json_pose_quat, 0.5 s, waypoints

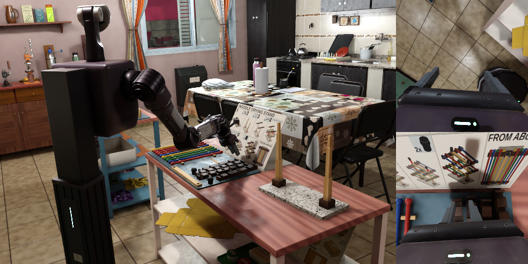R 687 -282 74, 42 -23 -88, -47 -88 0, 31. L 386 463 65, 13 9 -99, 0 -100 -9, 110. Base. Camera -1013 -1064 725, 83 49 -27, 49 -87 -5
{"right": {"position": [0.687, -0.282, 0.074], "rotation": [0.061, 0.941, -0.234, 0.236], "gripper": 0.031}, "left": {"position": [0.386, 0.463, 0.065], "rotation": [0.043, -0.997, 0.000, -0.063], "gripper": 0.110}, "base": [0.000, 0.000, 0.000]}

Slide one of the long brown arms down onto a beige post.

{"right": {"position": [0.695, -0.267, 0.075], "rotation": [0.054, 0.949, -0.228, 0.211]}}
